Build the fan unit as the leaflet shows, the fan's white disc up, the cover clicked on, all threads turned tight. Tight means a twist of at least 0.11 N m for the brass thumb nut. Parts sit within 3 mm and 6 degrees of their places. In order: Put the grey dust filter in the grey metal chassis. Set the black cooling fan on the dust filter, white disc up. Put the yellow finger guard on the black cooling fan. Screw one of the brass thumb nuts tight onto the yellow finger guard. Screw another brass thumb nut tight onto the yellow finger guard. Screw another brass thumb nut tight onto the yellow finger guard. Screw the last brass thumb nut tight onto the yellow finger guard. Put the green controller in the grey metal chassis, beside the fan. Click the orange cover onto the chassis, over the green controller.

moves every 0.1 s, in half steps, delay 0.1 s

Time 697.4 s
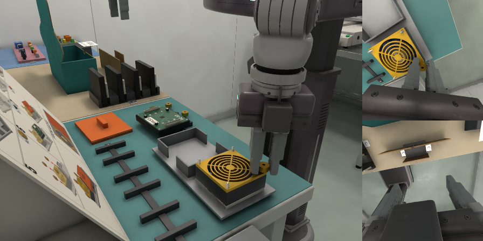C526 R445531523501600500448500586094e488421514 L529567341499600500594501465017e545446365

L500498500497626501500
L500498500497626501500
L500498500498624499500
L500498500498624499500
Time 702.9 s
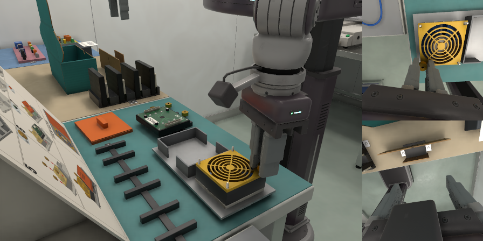C526 R445531523501600500448500586094e488421514 L529567340499600499492501600016e545446365

L502498501499624502500
L502498501498624499500
L502498501498626499500
L502498501497626501500
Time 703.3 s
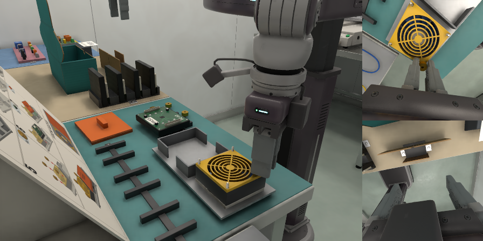C526 R445531523501600500448500586094e488421514 L529567340499600500573501568016e545446365

L502498501499624502500
L502498501498624499500
L502498501498624499500
L502498501498626499500
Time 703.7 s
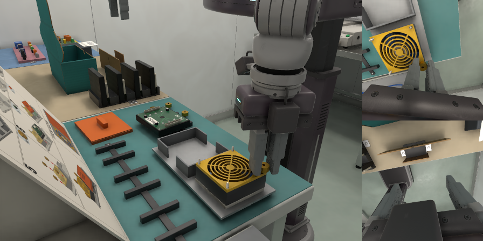C526 R445531523501600500448500586094e488421514 L529567340499600500599501486016e545446365

L502498501500626500500
L502498501500626500500
L502496501497624501500
L502496501497624501500
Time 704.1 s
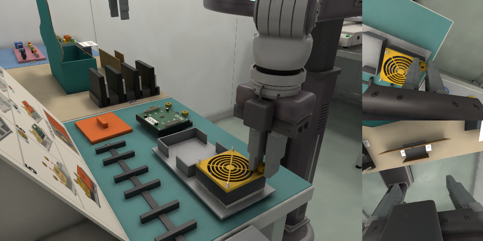C526 R445531523501600500448500586094e488421514 L529567340499600500551501414016e546446366

L502496501498624499500
L502496501498626499500
L502496501498626499500
L502496501497624501500
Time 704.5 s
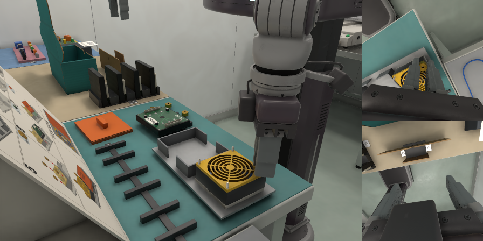C526 R445531522501600500448500586094e488421514 L529567340499600500464500407016e546447366

L502496501497624501500
L502496501497624501500
L502496501498626499500
L502496501498622499500
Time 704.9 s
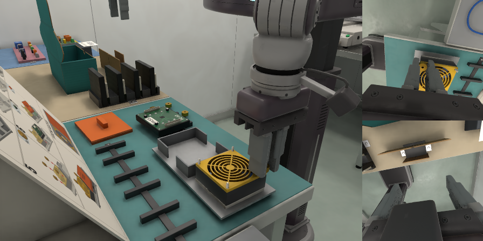C526 R445531522501600500448500586094e488421514 L529567340499600500405499469016e546447366

L502496501497606501500
L502496501499582502510
L502496501500548500500
hold
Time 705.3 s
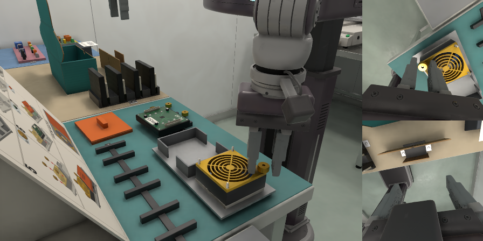C526 R445531523501600500448500586094e488421514 L529567340499600500404499528026e546446366

hold
hold
hold
L502500501500450500500
L502498501500400500500
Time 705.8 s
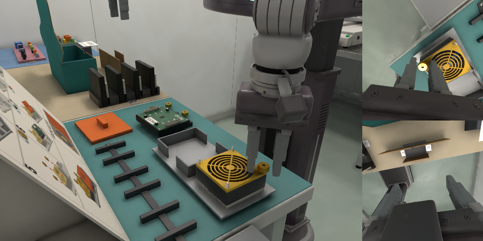C526 R445531523501600500448500586094e488421514 L529567340499600500402499518026e546446366

L502498501500378500500
L502498501502376501500
L502500501502376501500
L500498500500376500500
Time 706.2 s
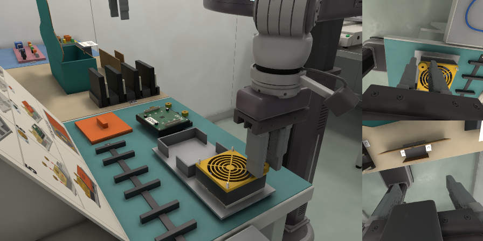C526 R445531523501600500448500586094e488421514 L529567340499600500424499435026e546446366

L502498501500376500500
L502498501502374501500
L502498501502374501500
L502498501502376501500
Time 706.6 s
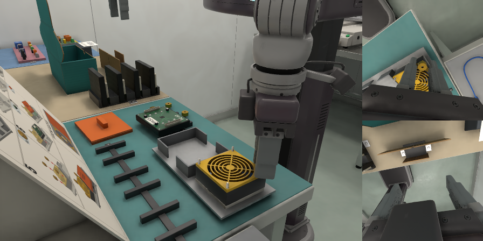C526 R445531523501600500448500586094e488421514 L529567340499600500504500400026e546446366

L501500503502376501500
L502500501502374501500
L502498501503374499500
L502498501503376499500
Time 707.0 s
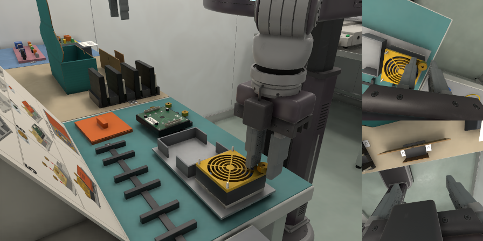C526 R445531523501600500448500586094e488421514 L529567340499600500581501441026e546446366

L501498503502376501500
L502498501500376500500
L502498501500376500500
L502500501502378501500
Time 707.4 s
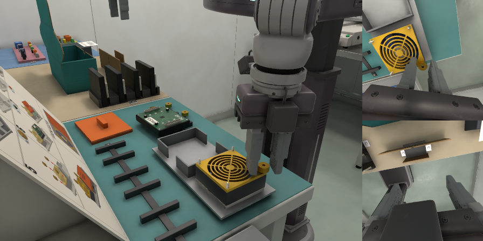C526 R445531523501600500448500586094e488421514 L529567340499600500597501525026e546446366

L502500501502386501500
L502498501500404500473
L502498501500442500500
L502498501500478500500
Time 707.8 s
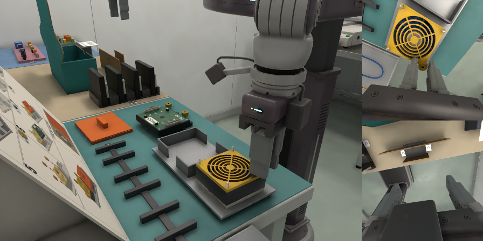C526 R445531523501600500448500586094e488421514 L529567340499600500561501579016e545446365

hold
hold
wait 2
L500498500499542502500
L500498500499586502500
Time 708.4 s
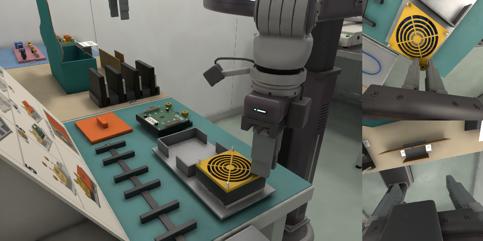C526 R445531523501600500448500586094e488421514 L529567340499600500561501579016e546446365

L502498501497608501500
L502498501497608501500
L502498501498608499500
L502498501498608499500
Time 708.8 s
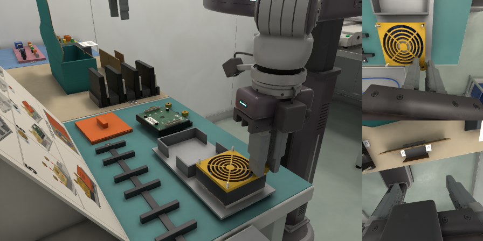C526 R445531523501600500448500586094e488421514 L529567340499600500599501516016e546446366

L502498501498608499500
L502498501500608500500
L502498501500608500500
L502498501497608501500
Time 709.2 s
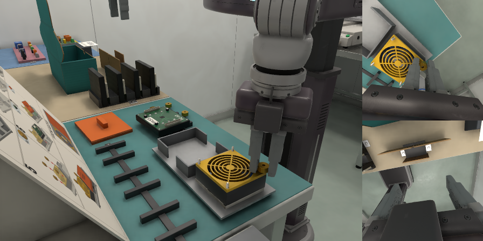C526 R445531523501600500448500586094e488421514 L529567340499600500581501442016e546446366

L502498501497608501500
L502498501498610499500
L502498501498608499500
L502498501498608499500
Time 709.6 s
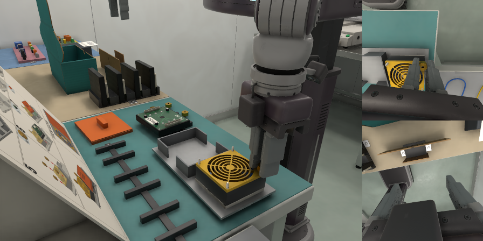C526 R445531523501600500448500586094e488421514 L529567340499600500517500401016e546447366

L502498501498608499500
L502498501498610499500
L502498501497608501500
L502498501497602501500
